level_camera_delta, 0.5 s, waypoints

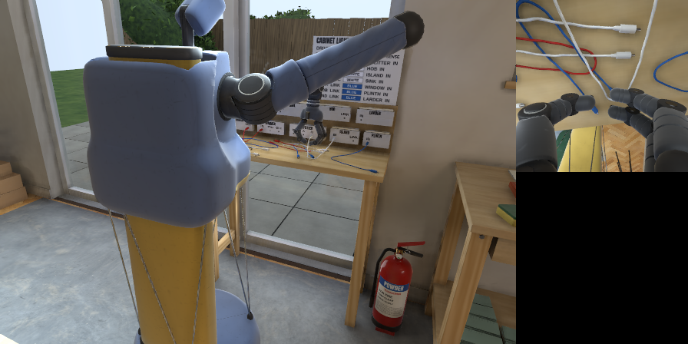R 246 469 1551, -6 99 -10, 80 -1 -60, 20, tips 0 -22 159, 15 21 160, -15 21 160. Camera 1377, 1 37 93, 100 -1 0

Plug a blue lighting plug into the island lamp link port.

R456520490500440501499t500500500i500501500m500500500
